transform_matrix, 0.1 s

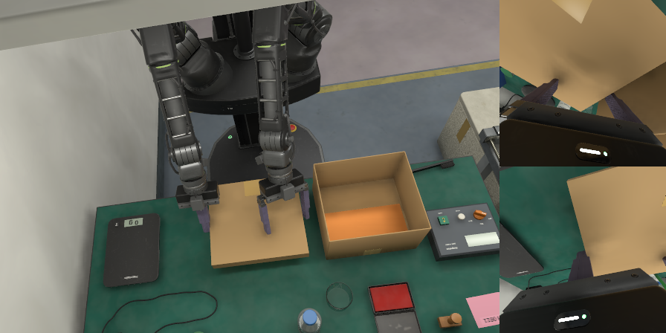R 564 -179 897, 42 -1 -91, 1 100 -1, 0. L 586 50 913, 50 1 -87, -31 93 -17, 109. Camera 1010 28 1969, -50 -5 -86, 9 99 -12
right matrix: -0.906 0.005 0.423 0.564 0.002 1.000 -0.009 -0.179 -0.423 -0.008 -0.906 0.897; gripper: 0.000
left matrix: -0.806 -0.315 0.501 0.586 -0.360 0.933 0.007 0.050 -0.469 -0.175 -0.866 0.913; gripper: 0.109

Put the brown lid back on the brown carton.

right matrix: -0.906 -0.002 0.423 0.564 -0.002 1.000 0.000 -0.178 -0.423 -0.001 -0.906 0.940
left matrix: -0.805 -0.317 0.502 0.587 -0.369 0.929 -0.005 0.040 -0.465 -0.190 -0.865 0.956; gripper: 0.108
